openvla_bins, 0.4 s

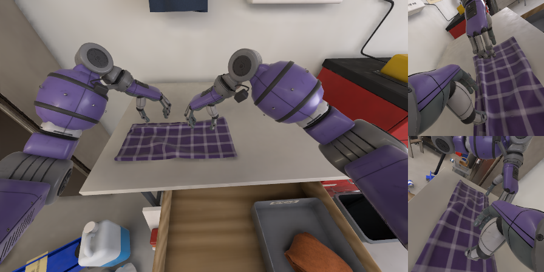R -6 -36 467, 0 70 71, -98 -14 14, 52, tips 15 13 125, 21 80 125, 4 80 125, -12 81 122. L -175 -71 502, 0 70 71, -91 29 -28, 52, tips 15 -14 124, 21 -80 125, 4 -81 125, -13 -81 121. Base. Head 0 46. Camera 499, 0 -70 -72

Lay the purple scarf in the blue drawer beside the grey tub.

85 161 93 127 95 95 138 128 128 128 128 128 128 128 128 128 128 128 128 170 127 127 128 153 151 137 128 128 128 128 128 128 128 128 128 128 128 128 128 128 128 128 128
